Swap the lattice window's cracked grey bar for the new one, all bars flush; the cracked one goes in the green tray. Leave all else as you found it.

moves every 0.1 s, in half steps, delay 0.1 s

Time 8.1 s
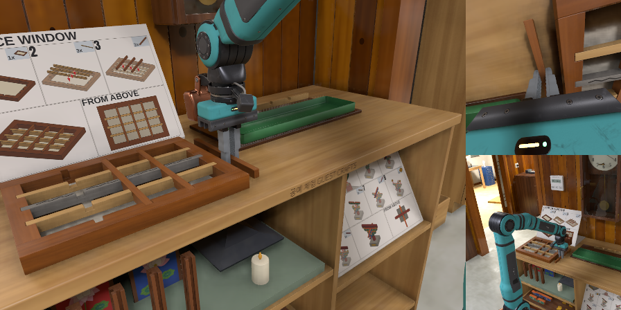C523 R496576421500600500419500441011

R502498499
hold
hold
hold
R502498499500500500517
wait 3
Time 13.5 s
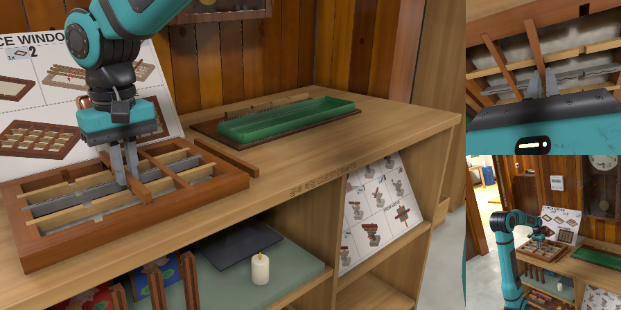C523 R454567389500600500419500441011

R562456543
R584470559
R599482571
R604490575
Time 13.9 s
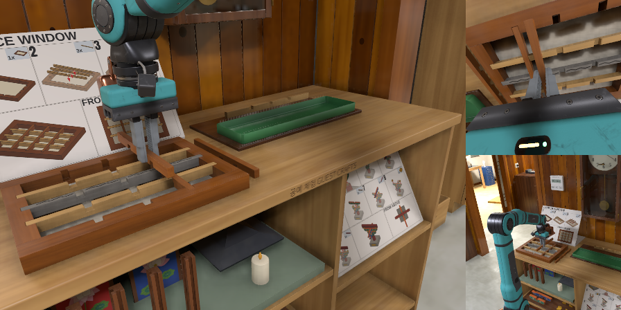C523 R468561400499600499419499441011

R607496576
R608498577
R608500577
R608504577
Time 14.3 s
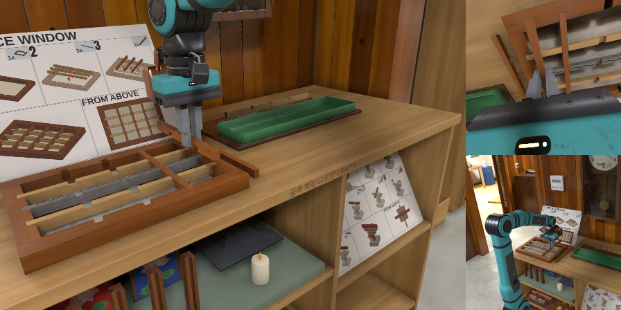C523 R483561411499600499419499441011

R603516573
R595532569
R574550554
R553562537
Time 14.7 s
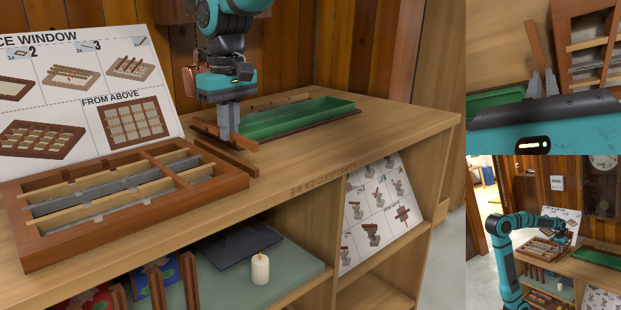C523 R500567424500600499419499441011

R529560519
R515550509
R507536503
R503522501
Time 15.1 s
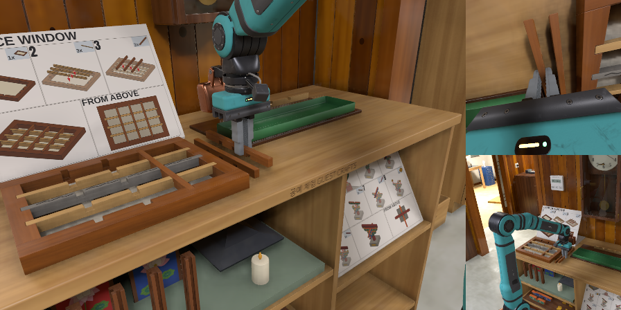C523 R503576426500600500419500441011

R502510499
hold
hold
hold
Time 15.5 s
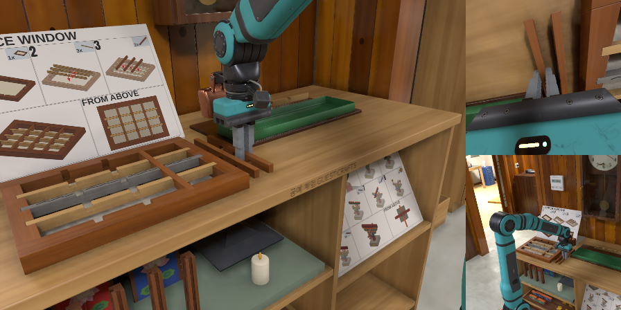C523 R503576426500600500419500441011

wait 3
R499500498
hold
hold
R501500497500500500517
hold
hold
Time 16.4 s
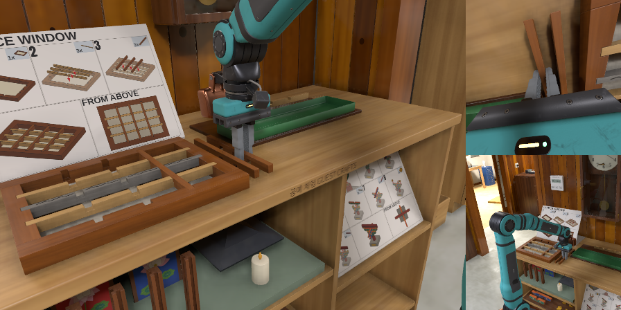C523 R503577426500600500419500441028

hold
R502492499
R502484499
R502474499
R502464499
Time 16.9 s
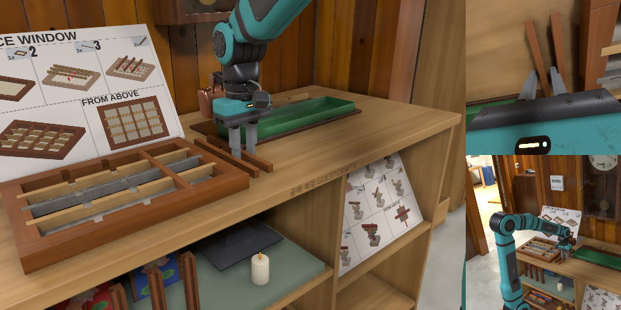C523 R503575426500600500419500441028

R495452496
R486440490
R465438473
R440444453
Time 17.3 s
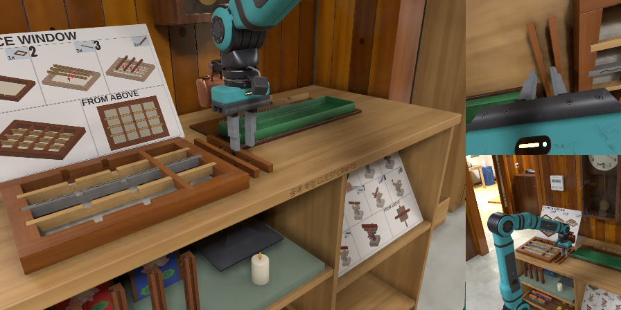C523 R502568425500600500419500441028

R417460435
R403478425
R398492421
R398500421
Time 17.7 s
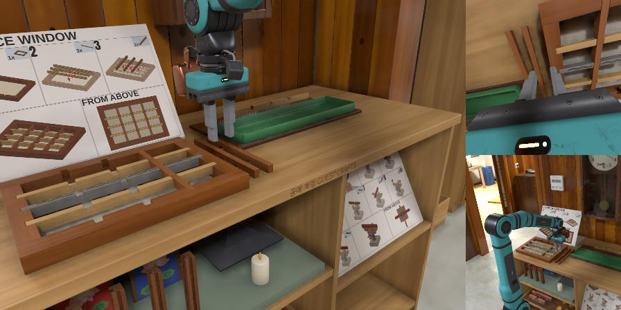C523 R488561414501600500419501441028

R407506427
R420514436
R439522451
R459530467
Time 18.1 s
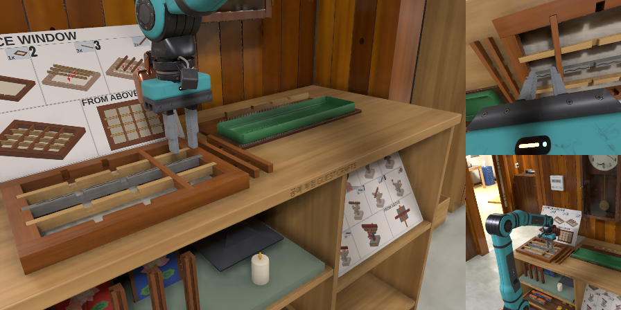C523 R472563403501600500419501441028

R476528482
hold
hold
hold
